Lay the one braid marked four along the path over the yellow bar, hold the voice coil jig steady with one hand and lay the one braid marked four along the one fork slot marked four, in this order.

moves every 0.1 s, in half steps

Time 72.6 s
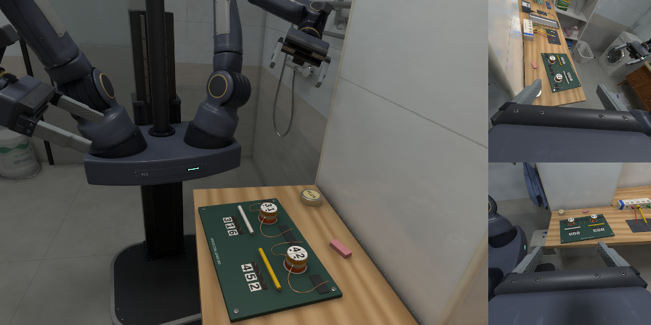C527 R440553373585549521523502403110e376484426 L534536439472552419405471514110e487482526

R500498502500500500460 L500500502500500500460
R516504502498500502460 L500500502500500500460
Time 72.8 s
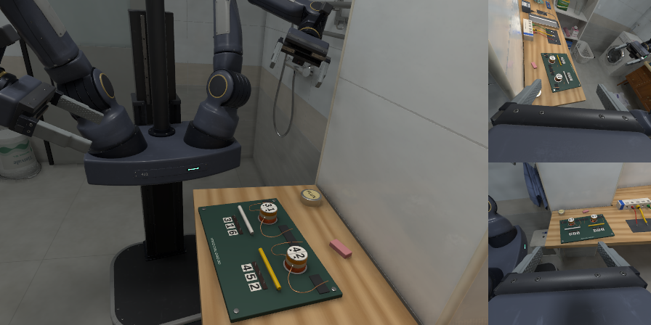C527 R441553373585549521523502403110e376484426 L534536439472552419405471514110e487482526

R542512502494502506460 L500498502500500500460
R576524503488504510500
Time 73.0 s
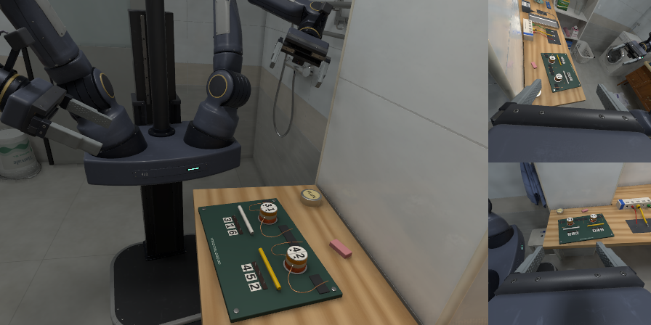C527 R446555373584551519522500402096e377484426 L534535439472552419405471514110e487482526

R602532503484504514460
R616536503482504516460
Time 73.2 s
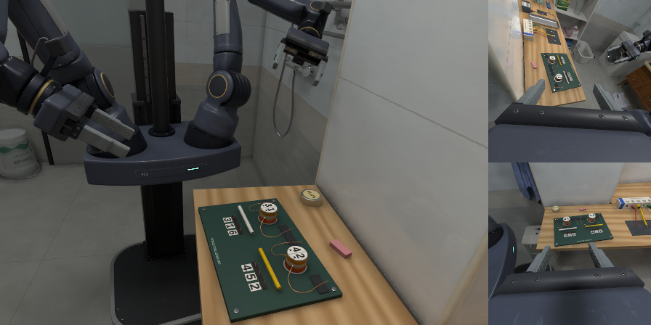C527 R457558374581557515521496402070e379484425 L534535439472552419405471514089e487482526

R620538503480506516460 L500500500500500500460
R618540501480506516460 L500500502500500500460
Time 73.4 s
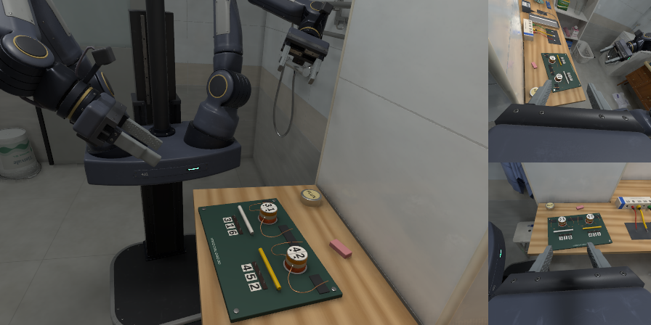C527 R469562374578562509519490402060e383484422 L534536439472552419405471514068e487482526

R620544501480504516460 L498500502500500500460
R618546499482504516461 L500500502500500500460
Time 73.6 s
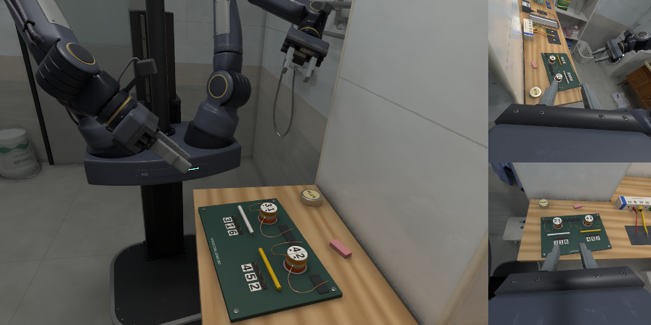C527 R482567374574567505520485403031e389485418 L534536439472552419405471514039e487482526

R614548499482506516500 L500498500500500500460
R614554499480506516500 L500498502500500500468
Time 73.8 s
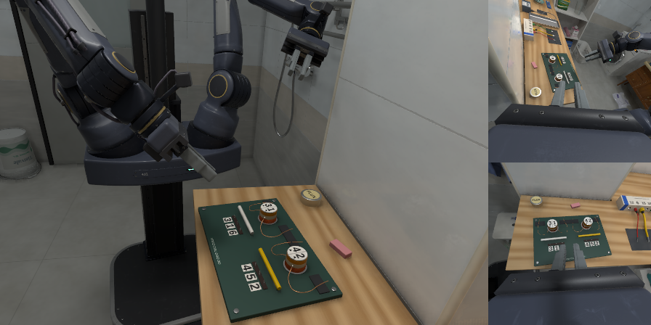C527 R493572374570571499519481404014e398486414 L534536439472552419405471514010e487482526

R614560499480506516500
R606570497482506516500
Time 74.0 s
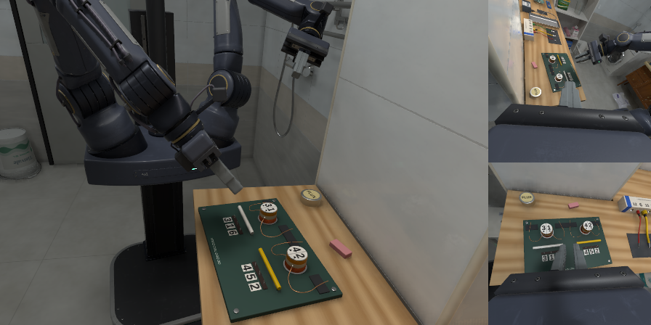C527 R505579373566575493518475405014e411488413 L534536439472552419405471514000e487482526

R594578497482506514500
R576578497484504512500
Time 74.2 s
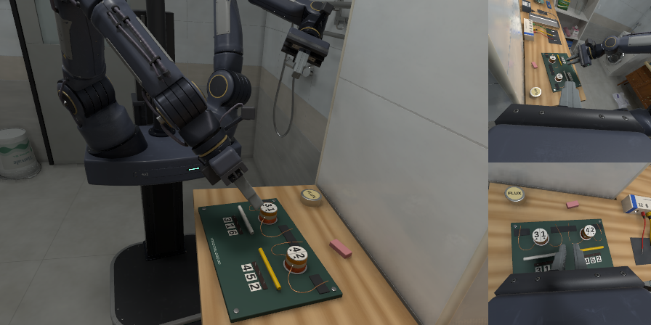C527 R515587373562578488518471406014e424491413 L534536439472552419405471514000e487482526

R548562498490504508500
R524540498494502504500
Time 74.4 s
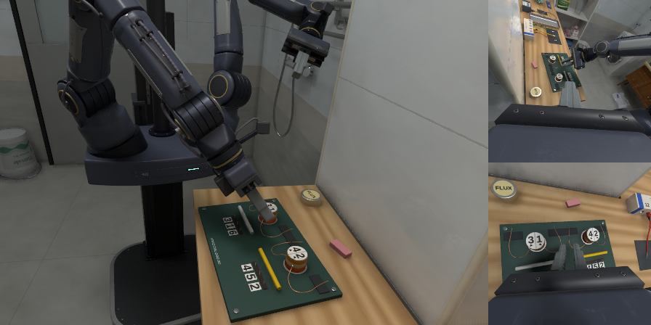C527 R519593373559579485518469407014e432495413 L534536439472552419405471514000e487482526

hold
hold
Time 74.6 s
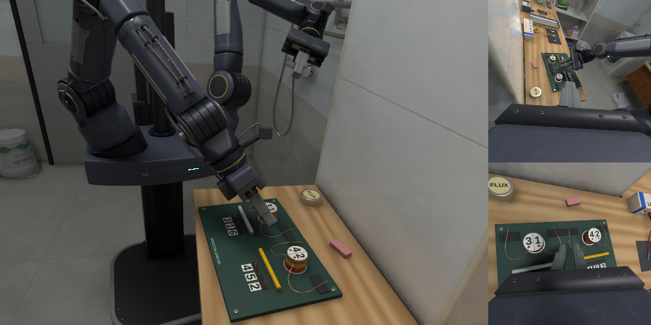C527 R520595373559579484518468407014e435496413 L534536439472552419405471514000e487482526

R498498502
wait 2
R496498502 L494498502
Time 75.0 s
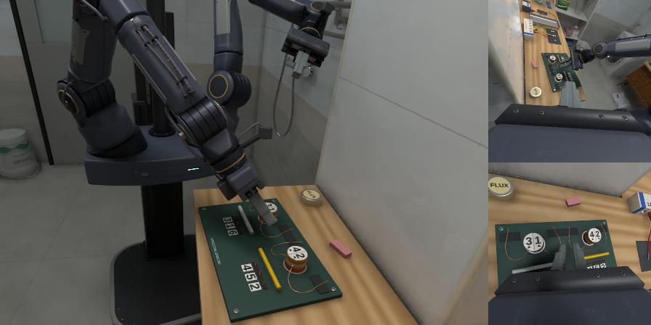C527 R520595373559579484518468407014e435496413 L534536439472552419405471514000e487482526

hold
hold
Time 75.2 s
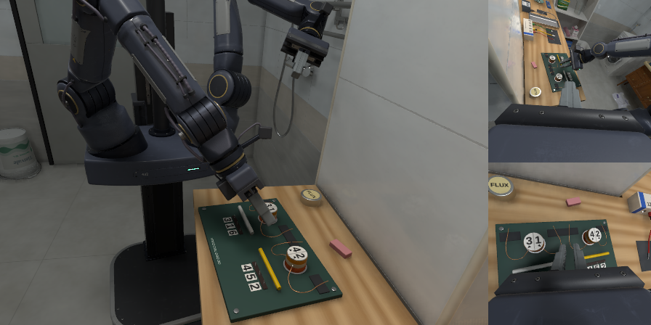C527 R519595373559579484518468407014e434496413 L534536439472552419405471514000e486482526

R498498502
L498498502
R502498502500500504500
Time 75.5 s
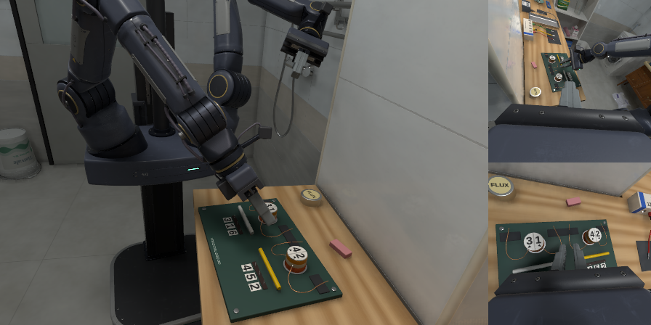C527 R520595373559579484518468407014e434496413 L534536439472552419405471514000e486482526

R510502498506500518500
R520504496510500534500
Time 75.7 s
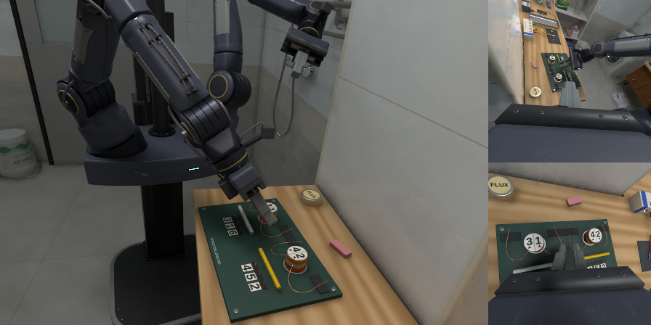C527 R520595373556582486520471406014e438497416 L534535439472552419405471514000e486482526

R526508494512500548500
R524512494512500554500
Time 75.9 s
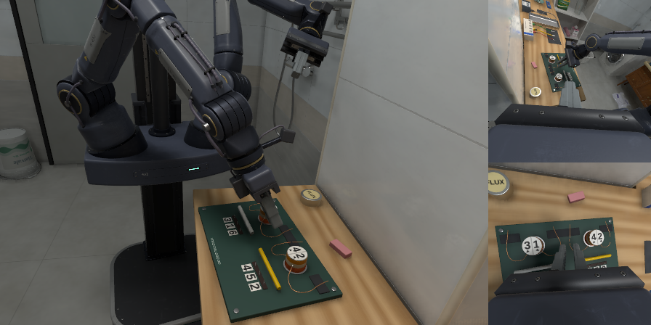C527 R523596372541590490524478405014e449501422 L534536439472552419405471514000e486482526

R520518494512500554500
R514526494512500552500
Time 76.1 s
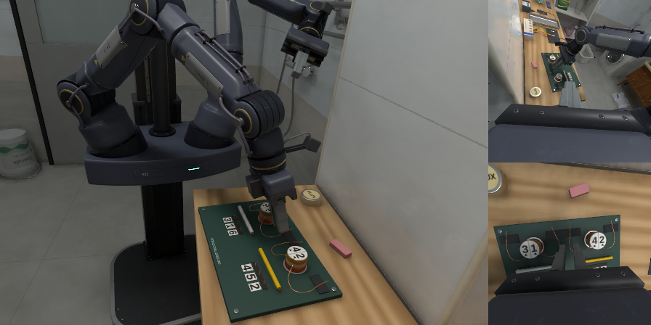C527 R526598371523597494527488405014e459510423 L534536439472552419405471514000e486482526

R508538498510500542500
R502546500508500532500
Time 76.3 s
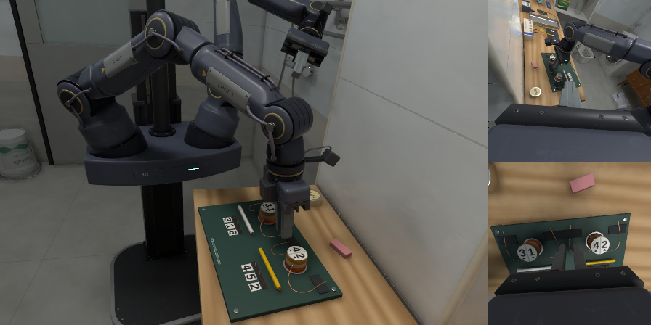C527 R527601371507600498529496404014e465521421 L534536439472552419405471514000e486482526

R500536502504500516500
R498524500
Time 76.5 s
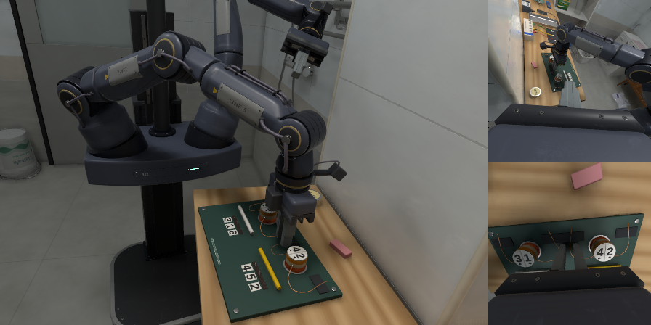C527 R527606371500600500529500404014e468528419 L534536439472552419405471514000e486482526

hold
hold
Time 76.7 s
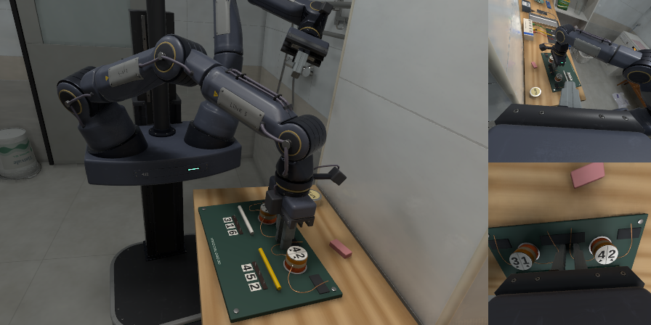C527 R527607371500600500529500404014e468529419 L534535439472552419405471514000e486482526

hold
R498500502500500500486
hold
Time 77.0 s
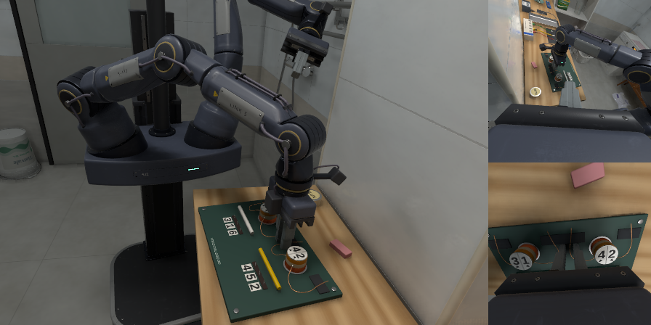C527 R527607371500600500529500404014e468529419 L534536439472552419405471514000e486482526

hold
hold
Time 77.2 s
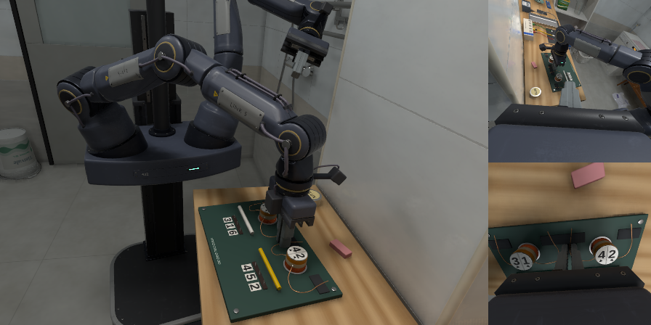C527 R527607371500600500529500404001e468529419 L534536439472552419405471514000e486482526

hold
hold
R498498500
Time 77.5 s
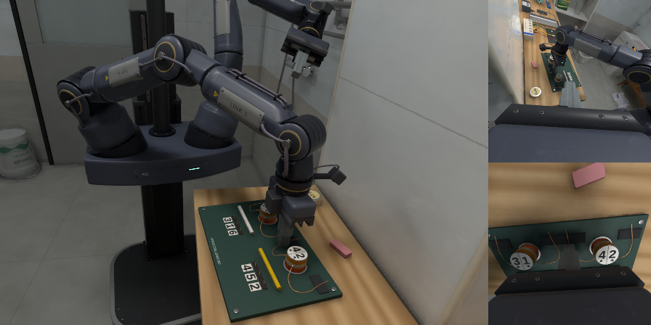C527 R527607371500600500529500404000e468529419 L534536439472552419405471514000e486482526

R498492500500492500500
R496482502500482500500 L496500500
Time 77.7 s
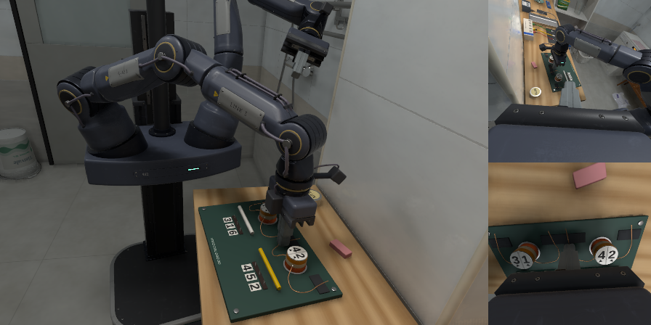C527 R527606371499600500532500405000e468529419 L534536439472552419405471514000e486482526

R492476504500460498500 L486506488500502498500
R490476508500438498500 L476514472502502496500
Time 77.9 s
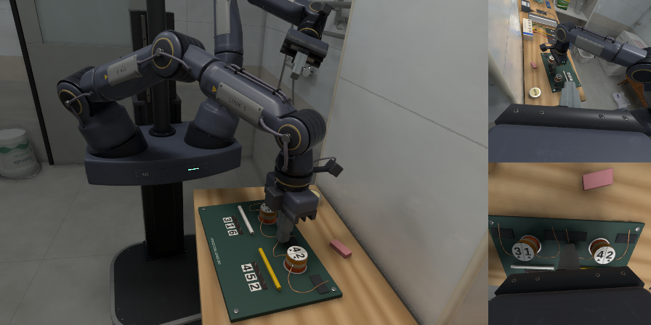C527 R527604371500600500547500412000e467527419 L533537437472552419405471515000e486482526

R486482506500426500500 L464526454504504494500
R484486506500426500500 L456534446504506492500
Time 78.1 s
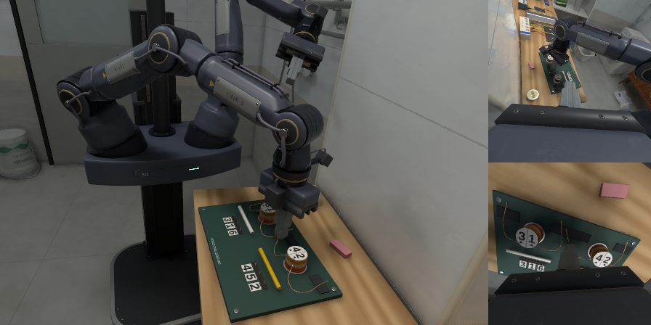C527 R525602372500600500568500427000e466524419 L529540432472554421405473515000e488482526

R478488504500424500500 L452540440506506490500
R474488504500424500500 L452542440506506490500
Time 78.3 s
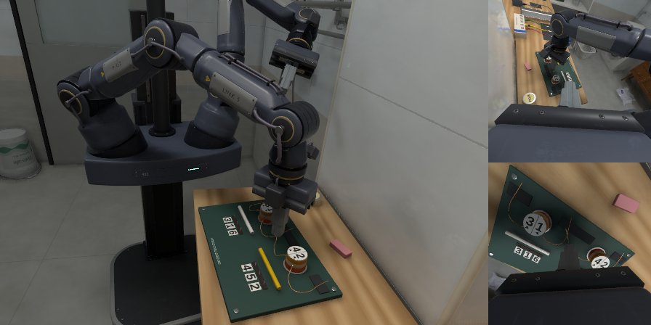C527 R523601372500600500586500448000e464521419 L524544426472557423404476517000e490482525

R470488498500424500500 L452546442506506492500
R468490494500424500500 L452548446506506492500
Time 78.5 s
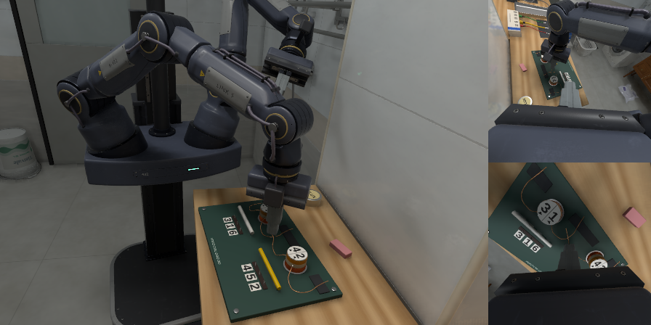C527 R521600372500600500596500473000e462518418 L520549420472559425404478519000e495481523

R466494490500422500500 L452550446506506490500
R466498486500426500500 L454550448504506490500
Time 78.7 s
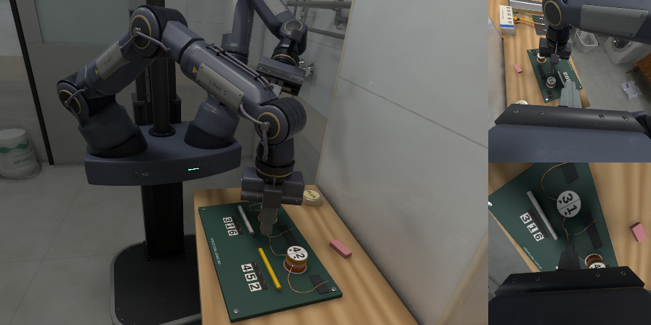C527 R517600371500600500600500500000e459515416 L515554414472562427404481521000e500480520

R468498480500424500500 L454554448506506490500
R470500476500426502500 L456556452506506490500
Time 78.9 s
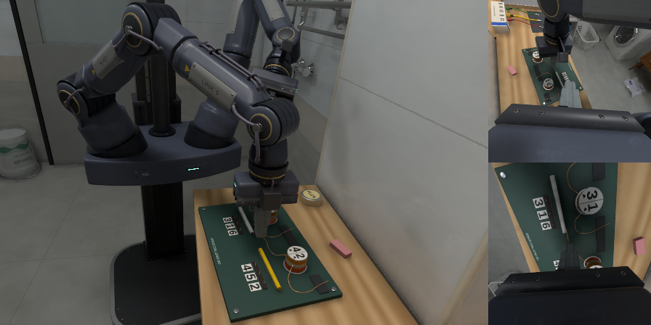C527 R514600369500600500597500526000e456514414 L511560409473564429404484522000e507479516

R474500472500424502500 L456560454506508490500
R478500470500424500500 L456562458506508490500
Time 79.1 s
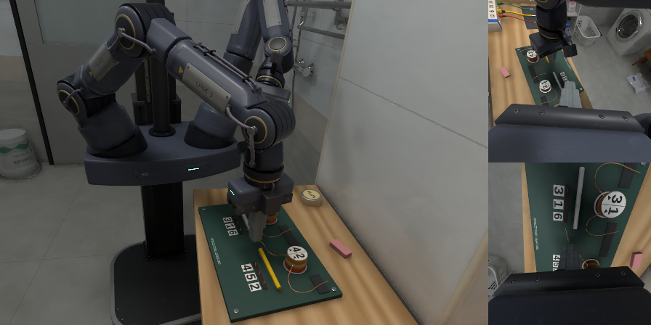C527 R512600365500600500586500551000e454514411 L507566404473567431404487525000e514479509

R482500470500426500500 L458564460506508490500
R486502470500426500500 L458566462506508490500
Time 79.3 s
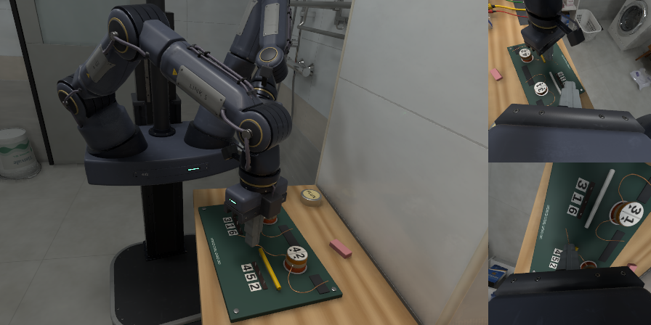C527 R510601362500600500570500572000e452515408 L503573400473569433404490528000e522480500

R490504472500426500500 L460568464506508490500
R492504474500426500500 L462570468506508490500
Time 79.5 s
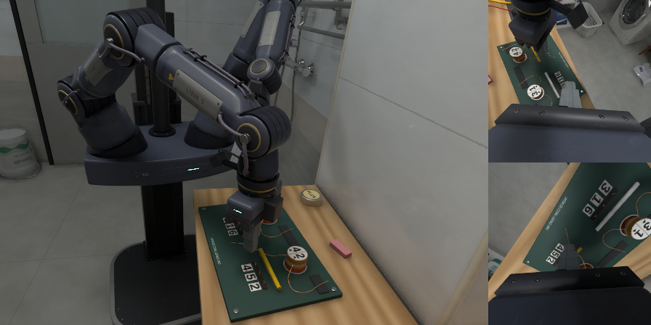C527 R510601359500600500549500587000e451517405 L499581396474572436405492530000e528483490

R494504480500426500500 L464572472506510490500
R494506482500424500500 L466574472506510488500
